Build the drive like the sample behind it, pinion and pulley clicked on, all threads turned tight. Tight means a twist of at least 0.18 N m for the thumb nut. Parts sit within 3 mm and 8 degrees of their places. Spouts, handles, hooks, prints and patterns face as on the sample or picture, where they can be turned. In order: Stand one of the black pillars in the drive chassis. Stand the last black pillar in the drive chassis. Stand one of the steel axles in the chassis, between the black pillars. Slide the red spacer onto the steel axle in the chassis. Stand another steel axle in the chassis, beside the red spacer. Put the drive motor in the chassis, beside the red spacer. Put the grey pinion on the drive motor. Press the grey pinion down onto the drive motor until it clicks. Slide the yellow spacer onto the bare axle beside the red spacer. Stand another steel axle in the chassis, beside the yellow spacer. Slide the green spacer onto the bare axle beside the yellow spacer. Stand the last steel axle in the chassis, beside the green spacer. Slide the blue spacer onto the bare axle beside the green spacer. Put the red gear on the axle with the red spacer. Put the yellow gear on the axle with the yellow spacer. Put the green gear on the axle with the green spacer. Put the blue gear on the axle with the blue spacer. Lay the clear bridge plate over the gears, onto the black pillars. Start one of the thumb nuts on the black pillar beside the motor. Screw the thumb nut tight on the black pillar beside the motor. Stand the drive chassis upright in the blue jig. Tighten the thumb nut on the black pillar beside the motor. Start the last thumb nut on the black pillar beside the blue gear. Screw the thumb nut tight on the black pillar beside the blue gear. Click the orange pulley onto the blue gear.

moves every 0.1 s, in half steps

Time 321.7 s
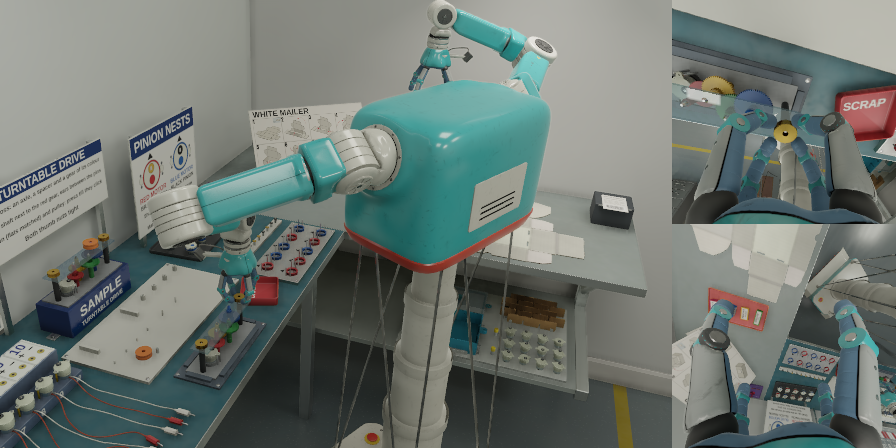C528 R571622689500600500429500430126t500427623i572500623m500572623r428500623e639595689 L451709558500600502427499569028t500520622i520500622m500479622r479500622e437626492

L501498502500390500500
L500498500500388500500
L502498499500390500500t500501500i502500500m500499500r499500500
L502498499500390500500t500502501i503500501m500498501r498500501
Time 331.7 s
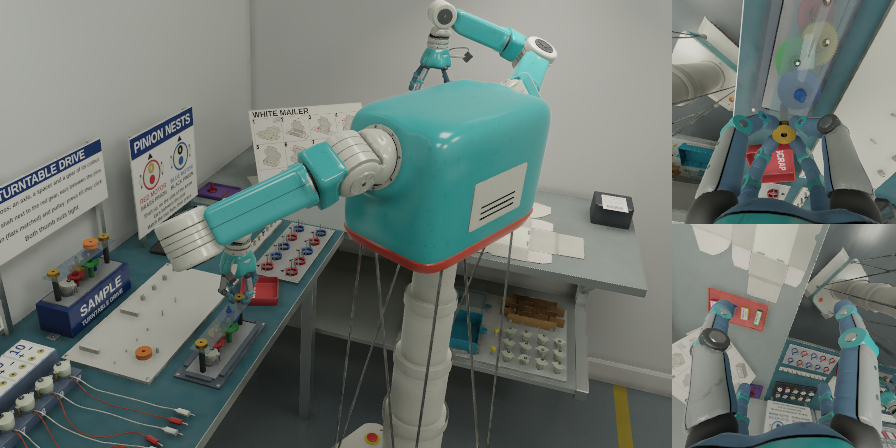C528 R571622689500600500429500430126t500427623i572500623m500572623r428500623e639595689 L451710558500600502421501439021t500517622i517500622m500483622r483500622e441635488

L499498498500612500500
L499498498500612500500
L499498498500610500500
L501498497501610502500
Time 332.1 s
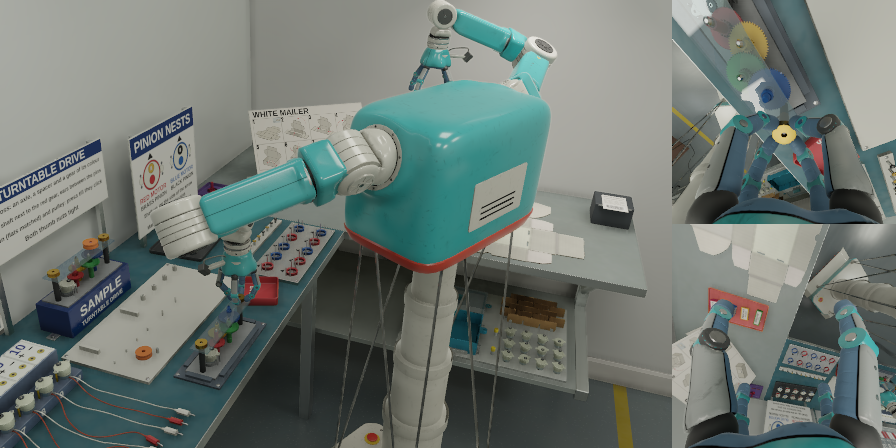C528 R571622689500600500429500430126t500427623i572500623m500572623r428500623e639595689 L451710558500600502401500516021t500517622i517500622m500483622r482500622e439630490

L501498497501612502500
L502498499498612501500t500492496i489501495m500514493r513501494
L501498497498608501500t500493497i491500496m500511495r511500495
L501498497500590500500t500498499i497500499m500504499r504500499
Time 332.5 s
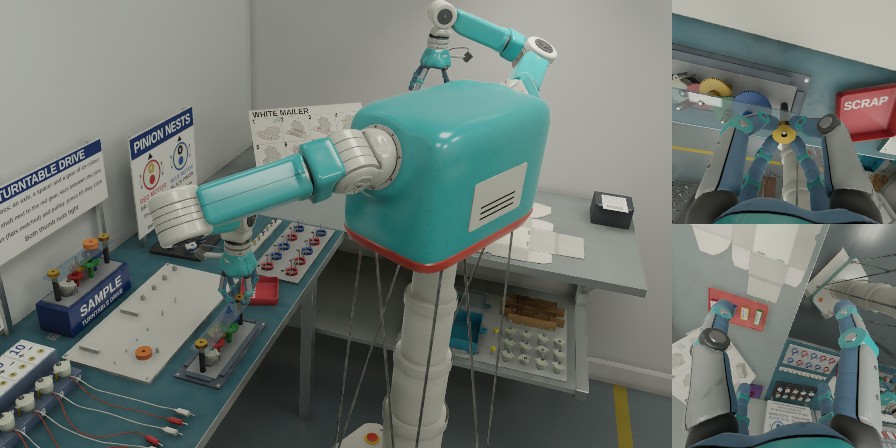C528 R571622689500600500429500430126t500427623i572500623m500572623r428500623e639595689 L451710558500600502443498582021t500517622i517500622m500483622r482500622e437626492

L501498497500568500500t500501500i501500500m500499500r499500500
L501498497500538500500t500502500i502500500m500498500r498500500
Lt500503500i503500500m500497500r497500500
L500498500500502500500
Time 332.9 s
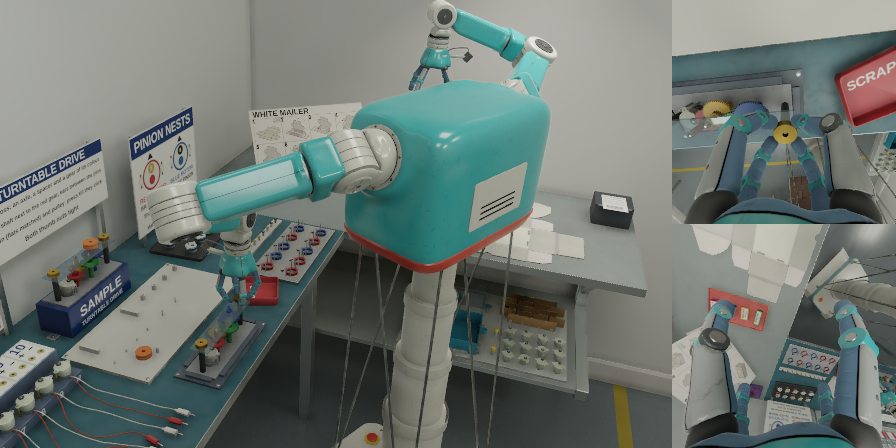C528 R571622689500600500429500430126t500427623i572500623m500572623r428500623e639595689 L451710558500600502463498593026t500520622i519500622m500480623r479500623e436625493

Li501500500m500498500
Li501500500m500498500
L502496499500496500500t500501500i502500500m500498500r499500500
L502496499500474500500t500502500i503500501
L502496499500448500500r499500500
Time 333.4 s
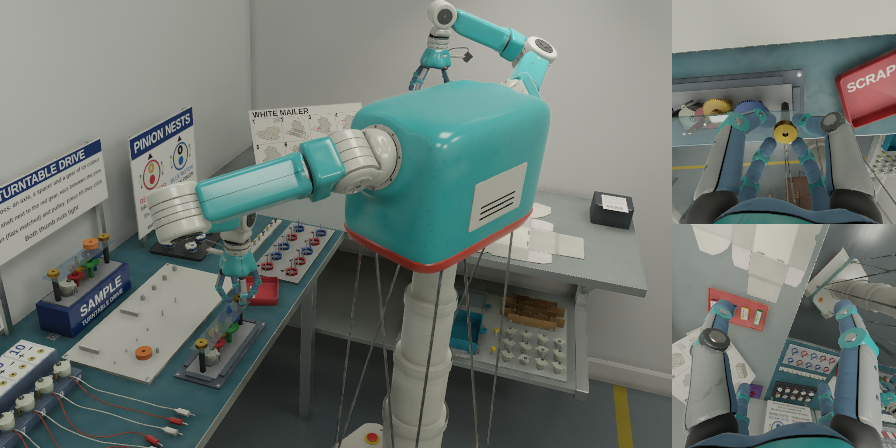C528 R571622689500600500429500430126t500427623i572500623m500572623r428500623e639595689 L451710558500600502457498590030t500522622i521500622m500478623r478500623e436625493

L500496500500422500500m500499500
L500496500500402500500t500501501r499500501
L502498499500390500500
L502498499500388500500
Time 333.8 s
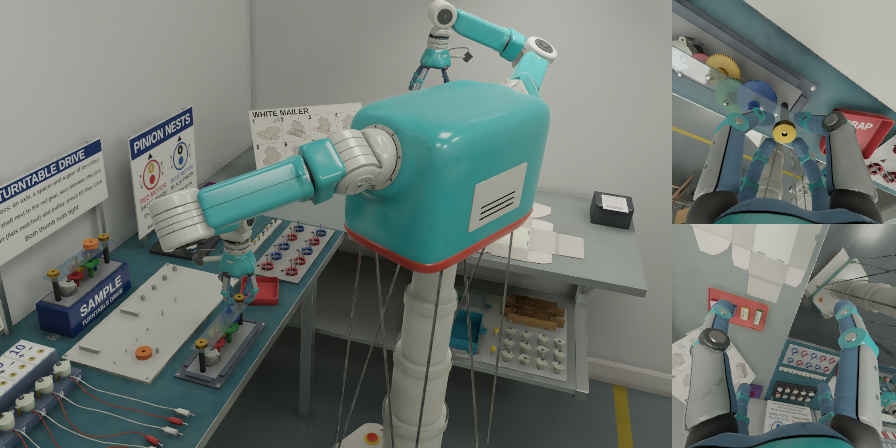C528 R571622689500600500429500430126t500427623i572500623m500572623r428500623e639595689 L451710558500600502410499543033t500523623i522500623m500477623r477500623e438628491

L502498499500390500500
L500498500500390500500
L500498500500388500500
L502498499501388502500
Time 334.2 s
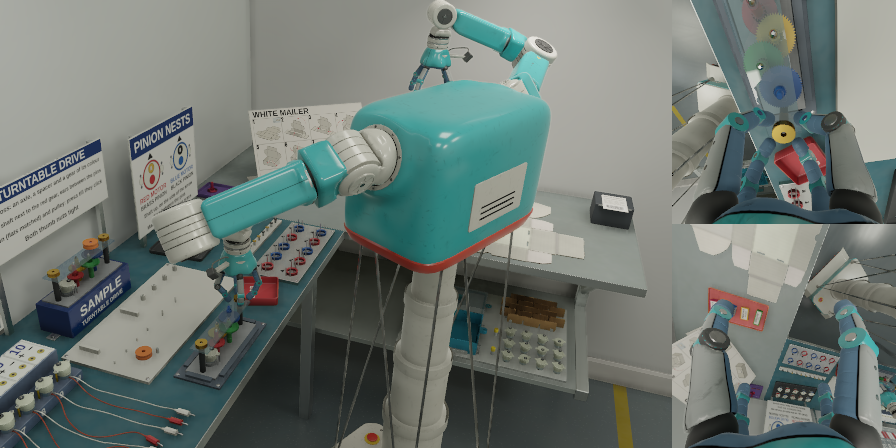C528 R571622689500600500429500430126t500427623i572500623m500572623r428500623e639595689 L451710558500600502407501464033t500523623i522500623m500477623r477500624e440632489

L502498499501388502500
L503498501500390500500
L500498500500390500500
L500498500500390500500
